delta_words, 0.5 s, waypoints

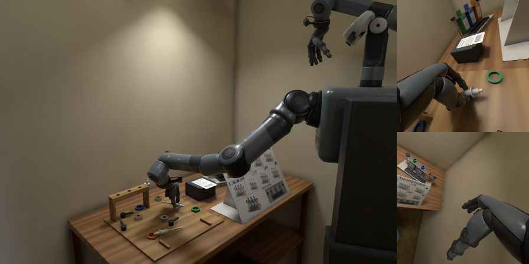R 540 -38 1251, 36 92 -18, -11 23 97, 96, tips 17 -13 122, 29 106 123, 6 107 125, -18 107 121. L -110 604 1163, 14 99 -1, -16 1 -99, 2, tips 16 -32 123, 24 -57 124, 6 -45 63, -13 -42 57. Base. Camera 653, 0 23 97, 100 1 0

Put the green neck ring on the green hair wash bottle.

R right 1 cw 1t500500500i500500500m500500500r500500500 L left 8 down 5 cw 3 tipleft 1 close 2t502491498i499509496m500500500r500501501 B500500500
